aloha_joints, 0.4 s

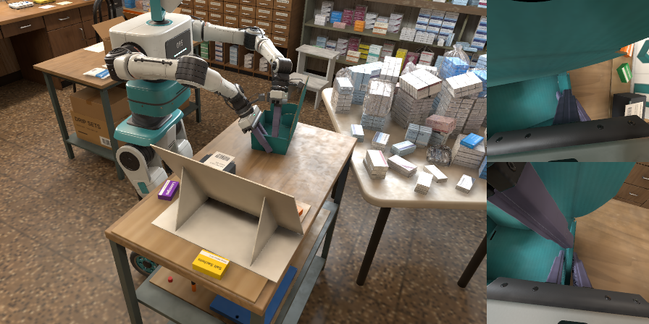R joints 101 16 -126 104 -129 58 -74, 542 -53 21, 58 4 -81, 4 -100 -1, 19. L joints 86 15 -91 70 -82 64 -125, 558 -43 80, 8 -42 -90, 2 -91 42, 0. Torso joints 386. Base. Camera 818 -1246 811, -25 78 -58, 95 33 3
[1.498, 0.254, -1.580, 1.216, -1.430, 1.125, -2.188, 0.00, 1.761, 0.271, -2.194, 1.817, -2.260, 1.008, -1.286, 0.15, 0.386, 0.000, 0.000, 0.000]

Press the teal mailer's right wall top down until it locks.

[1.465, 0.216, -1.613, 1.154, -1.447, 1.130, -2.208, 0.01, 1.763, 0.257, -2.194, 1.798, -2.230, 1.012, -1.310, 0.19, 0.385, 0.000, 0.000, -0.001]
